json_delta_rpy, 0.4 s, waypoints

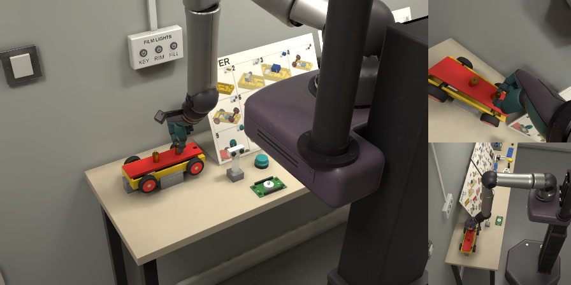R 536 111 91, 0 0 -100, 100 0 0, 3, tips 17 35 124, 15 62 126, 6 44 69, -10 42 62, -22 40 56. Base. Camera -474 589 884, 71 -41 -57, -51 -86 -1

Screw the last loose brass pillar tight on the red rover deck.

{"arm": {"position": {"x": 0.0, "y": 1.4, "z": 0.2}, "rotation": {"roll": 0.1, "pitch": 0.1, "yaw": -0.3}, "grip": 0.11, "thumb": {"thumb_x": -7.8, "thumb_y": -4.5, "thumb_z": 0.0}, "index": {"index_x": 5.8, "index_y": 3.2, "index_z": 0.1}, "middle": {"middle_x": 0.0, "middle_y": -0.1, "middle_z": -0.8}, "ring": {"ring_x": -0.1, "ring_y": -0.1, "ring_z": -0.8}, "little": {"little_x": 0.7, "little_y": 0.1, "little_z": -0.9}}, "base": {"forward": 0.2, "left": 0.2, "turn_left": 0.0}}
